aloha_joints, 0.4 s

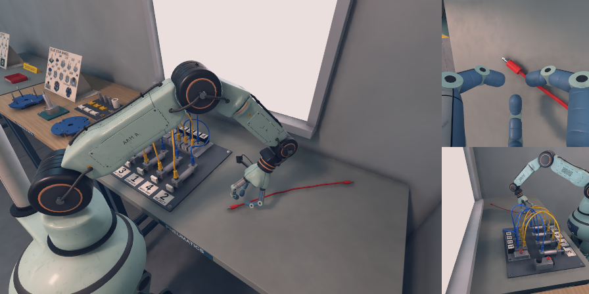R joints 35 51 81 3 75 -2, 366 -263 40, -44 31 -85, 69 -49 -53, 31, tips 0 -23 133, 20 11 132, -20 12 132. Torso joints 303. Base. Camera -125 -522 693, 65 46 -60, 57 -82 -1
[0.602, 0.897, 1.407, 0.056, 1.317, -0.031, 0.22, 0.000, -0.023, 0.133, 0.020, 0.011, 0.132, -0.020, 0.012, 0.132, 0.303, 0.000, 0.000, 0.000]

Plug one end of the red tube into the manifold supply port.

[0.588, 0.884, 1.513, 0.050, 1.218, -0.047, 0.22, 0.000, -0.024, 0.133, 0.020, 0.011, 0.132, -0.021, 0.012, 0.132, 0.303, 0.000, 0.000, 0.000]
